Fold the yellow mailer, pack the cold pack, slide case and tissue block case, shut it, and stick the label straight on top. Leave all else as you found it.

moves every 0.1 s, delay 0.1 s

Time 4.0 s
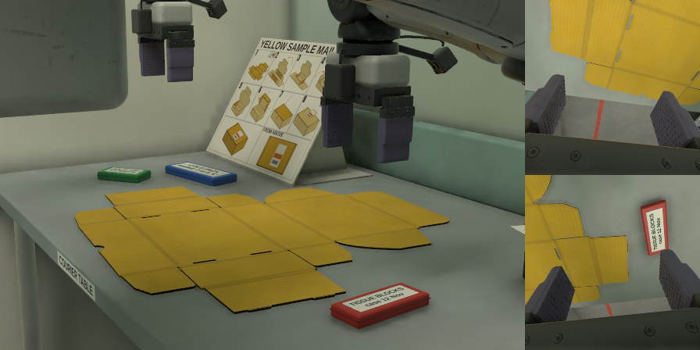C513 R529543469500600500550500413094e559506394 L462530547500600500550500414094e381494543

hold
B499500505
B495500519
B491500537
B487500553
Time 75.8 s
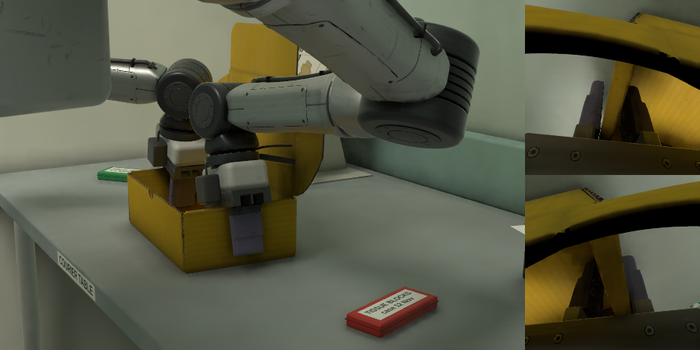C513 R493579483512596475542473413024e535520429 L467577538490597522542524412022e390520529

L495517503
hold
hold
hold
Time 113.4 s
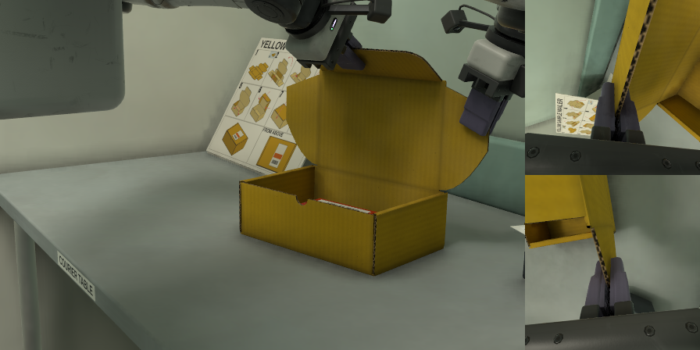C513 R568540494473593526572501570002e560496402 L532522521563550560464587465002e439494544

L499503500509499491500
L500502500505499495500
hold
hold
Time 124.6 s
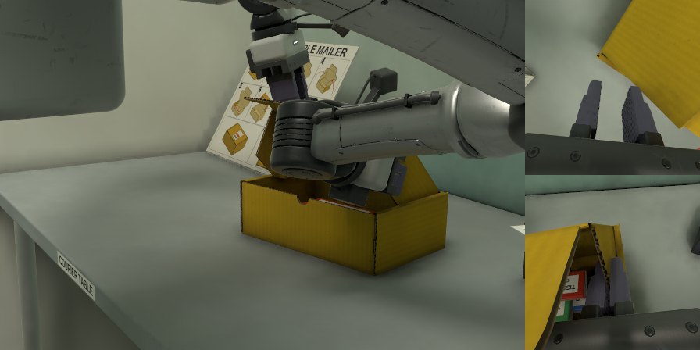C513 R542555485566539564570500428002e558515392 L515542537519598495455504411026e425488548

L518508499498515512500
L518507498498515512500
L518508497497514512500
L518509495497514512500
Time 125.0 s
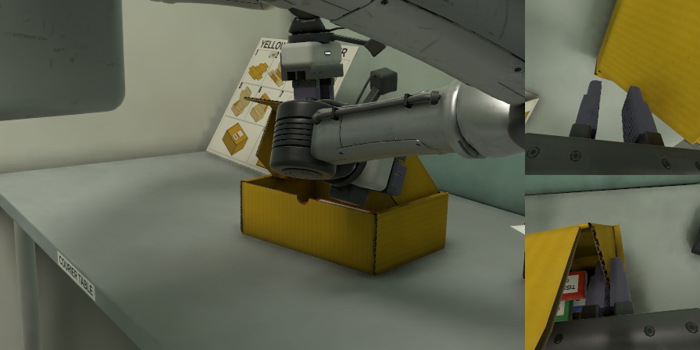C513 R542555485566539564570500428002e558515392 L521545537502599490439493421026e442489543

L519509491498513511500
L526512481499508506500e539504482
L532516472e538507480
L527516472e529508483
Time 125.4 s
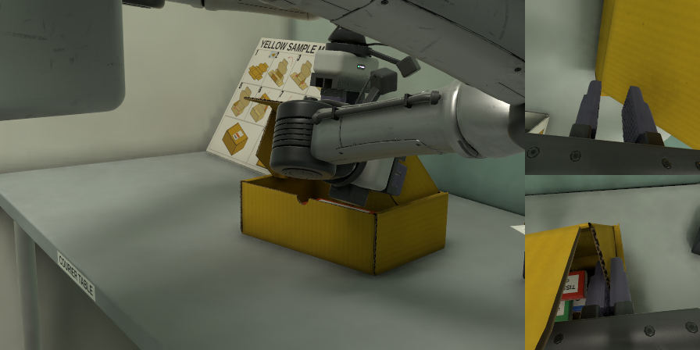C513 R542555485566539564570500428002e558514392 L533551529487598487429482432026e459491536

L518514478
L507512488
L501512494500500500500
hold
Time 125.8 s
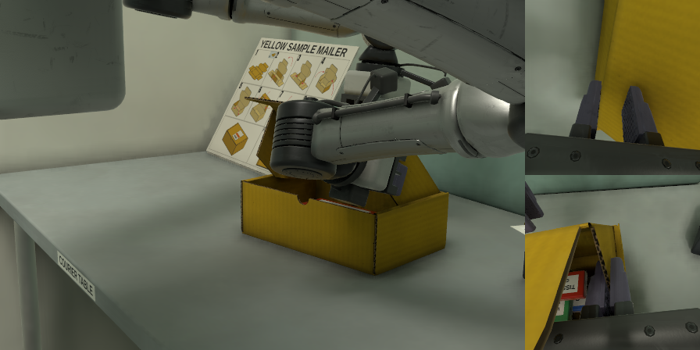C513 R542555485566539564570499428002e558515392 L538556523487598488429482432026e464494532

hold
L500502500
hold
R500500500501500500518
hold
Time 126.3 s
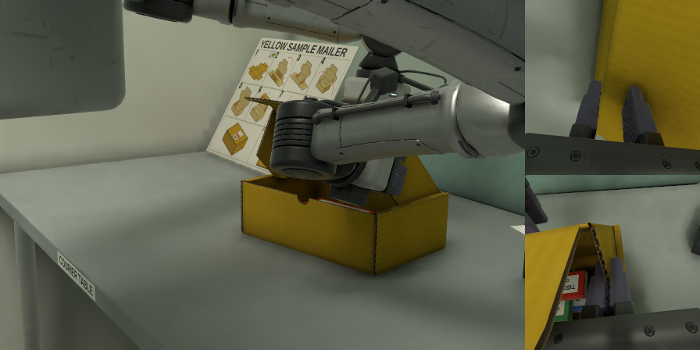C513 R542555485566539564570500428002e558515392 L538557522487598488429482432026e464495532

hold
L499501500
hold
hold
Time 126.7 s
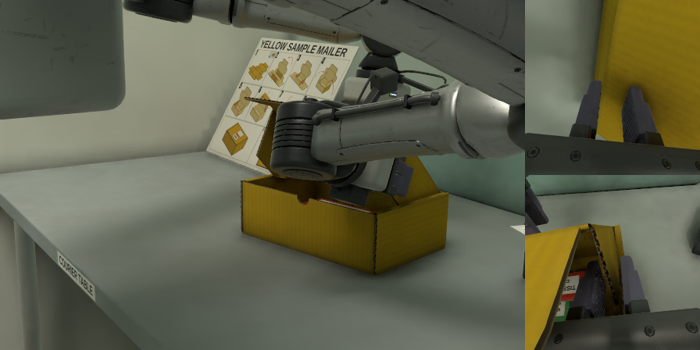C513 R542555485566539564570500428020e558515392 L538557522487598488429482432026e464495532

R498499498499499501500
R492494491497499501500e504493498
R486488484495499502500e506489497
R488486480492498502500
R497487479490496502500
